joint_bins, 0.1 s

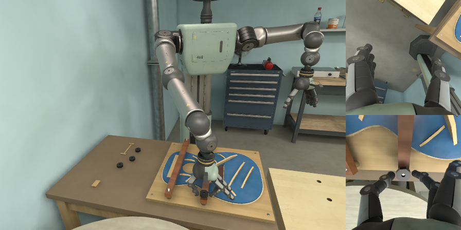R joints 67 8 -68 22 -75 -25 24, 664 -187 76, 0 0 -100, 30 95 -1, 38, tips 0 -28 144, 23 99 133, 0 27 146, -23 102 130. L joints 133 81 -137 127 -84 3 -137, 371 415 276, -1 1 -100, 0 -100 -1, 126, tips 0 76 145, 23 -74 147, 0 -74 147, -23 -74 147. Torso joints 930. Base. Camera 1226 -391 670, -90 15 -41, 17 98 -3

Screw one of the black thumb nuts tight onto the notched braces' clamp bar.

129 128 120 129 129 135 92 76 128 128 128 128 128 128 128 128 128 128 128 128 128 128 128 128 128 128 128 255 128 128 128 128 128 128 128 128 128 128 128 128 128 128 128 128
